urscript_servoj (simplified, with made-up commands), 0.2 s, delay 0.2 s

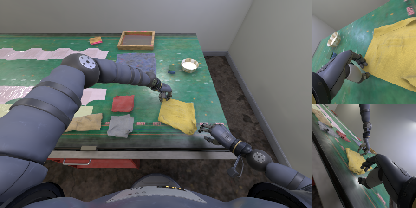R joints -39 60 -7 123 -72 2 110, 357 -235 905, 40 30 -87, 69 52 50, 26, tips 15 26 124, 24 68 125, 6 67 125, -10 40 66, -22 39 59. L joints 86 0 -136 58 -54 18 163, 600 -51 867, -4 7 -100, -53 85 8, 20, tips 15 -29 125, 24 -64 125, 6 -64 125, -10 -40 66, -21 -39 59. Torso joints 799. Base. Head 0 55. Camera 121 -1 1500, 57 0 -82, 0 -100 0
right: servoj([-0.6846, 1.0418, -0.1298, 2.1492, -1.2507, 0.0349, 1.9140])
right: rq_move(186)
right: set_thumb([0.015, 0.026, 0.124])
right: set_index([0.024, 0.068, 0.125])
right: set_middle([0.006, 0.067, 0.125])
right: set_ring([-0.010, 0.040, 0.066])
right: set_little([-0.022, 0.039, 0.059])
left: servoj([1.5006, -0.0076, -2.3690, 1.0098, -0.9376, 0.3206, 2.8383])
left: rq_move(203)
left: set_thumb([0.015, -0.029, 0.125])
left: set_index([0.024, -0.064, 0.125])
left: set_middle([0.006, -0.064, 0.125])
left: set_ring([-0.010, -0.040, 0.066])
left: set_little([-0.021, -0.039, 0.059])
set_torso([0.799])
set_base([0.000, 0.000, 0.0000])
set_head([0.0006, 0.9602])

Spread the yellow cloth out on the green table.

right: servoj([-0.3007, 1.4656, -0.5704, 2.2218, -0.9396, -0.1053, 1.8674])
right: rq_move(185)
right: set_thumb([0.015, 0.026, 0.125])
right: set_index([0.024, 0.068, 0.126])
right: set_little([-0.021, 0.040, 0.059])
left: servoj([1.4996, -0.0095, -2.3708, 1.0082, -0.9379, 0.3215, 2.8394])
left: rq_move(201)
left: set_index([0.024, -0.065, 0.125])
left: set_middle([0.006, -0.065, 0.125])
set_base([0.000, 0.000, 0.0002])
